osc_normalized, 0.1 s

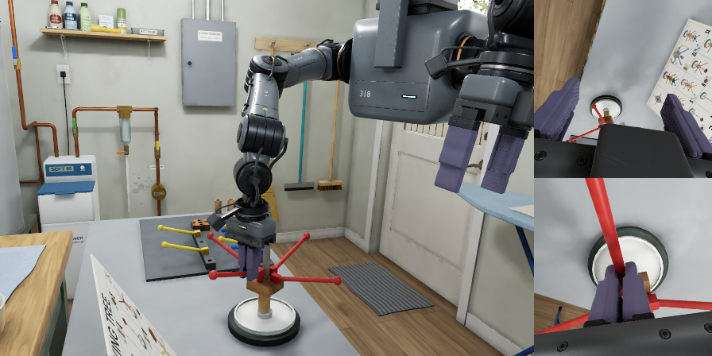R 556 16 154, 0 0 -100, 22 -98 0, 8. L 522 413 434, 12 -10 -99, 98 -15 14, 94. Base. Camera 1037 610 550, -64 -73 -24, -76 65 4

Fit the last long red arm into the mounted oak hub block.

[0.000, 0.000, -0.020, 0.000, 0.000, 0.000, 0.99, 0.000, 0.000, 0.000, 0.000, 0.000, 0.000, -1.00, 0.000, 0.000, 0.000]
